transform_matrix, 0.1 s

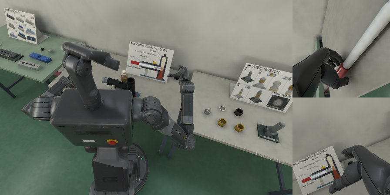R 428 -410 323, 71 54 -45, 65 -75 13, 96, tips 15 -12 123, 21 106 124, 4 106 125, -13 107 122, -28 104 102. L 549 452 18, 17 49 -86, -94 34 1, 44, tips 15 -18 124, 21 -76 126, 4 -76 125, -13 -77 121, -28 -79 110. Base. Camera -331 -190 996, 61 -2 -79, 0 -100 3
right matrix: 0.270 0.651 0.709 0.428 0.386 -0.748 0.540 -0.410 0.882 0.128 -0.453 0.323; gripper: 0.096; thumb: 0.015 -0.012 0.123; index: 0.021 0.106 0.124; middle: 0.004 0.106 0.125; ring: -0.013 0.107 0.122; little: -0.028 0.104 0.102
left matrix: -0.298 -0.940 0.165 0.549 -0.802 0.340 0.491 0.452 -0.517 0.013 -0.856 0.018; gripper: 0.044; thumb: 0.015 -0.018 0.124; index: 0.021 -0.076 0.126; middle: 0.004 -0.076 0.125; ring: -0.013 -0.077 0.121; little: -0.028 -0.079 0.110
base: 0.000 0.000 0.000

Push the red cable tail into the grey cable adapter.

right matrix: 0.270 0.651 0.709 0.428 0.385 -0.748 0.540 -0.409 0.882 0.127 -0.453 0.323
left matrix: -0.297 -0.940 0.165 0.548 -0.802 0.340 0.491 0.453 -0.518 0.014 -0.855 0.018; gripper: 0.034; thumb: 0.015 -0.023 0.124; index: 0.021 -0.070 0.126; middle: 0.004 -0.071 0.125; ring: -0.013 -0.072 0.121; little: -0.028 -0.075 0.110
